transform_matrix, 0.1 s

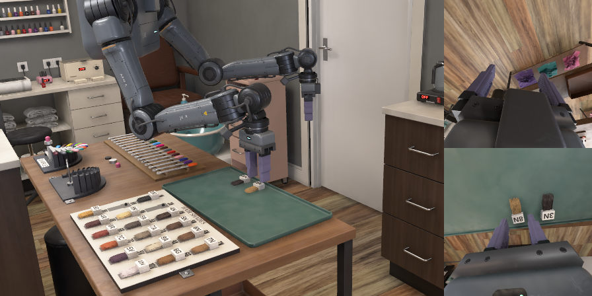R 466 -419 43, 0 0 -100, -68 73 0, 41. L 613 183 56, 0 0 -100, 0 -100 0, 94. Base. Camera 573 -1651 511, -15 94 -30, 99 14 -7
right matrix: -0.731 -0.682 0.002 0.466 -0.682 0.731 -0.002 -0.419 0.000 -0.002 -1.000 0.043; gripper: 0.041
left matrix: 1.000 0.000 0.000 0.613 0.000 -1.000 0.000 0.183 0.000 0.000 -1.000 0.056; gripper: 0.094
base: 0.000 0.000 0.000

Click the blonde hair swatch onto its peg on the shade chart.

right matrix: -0.725 -0.688 0.002 0.466 -0.688 0.725 -0.002 -0.419 -0.001 -0.003 -1.000 0.041
left matrix: 1.000 0.000 0.000 0.614 0.000 -1.000 0.000 0.183 0.000 0.000 -1.000 0.056
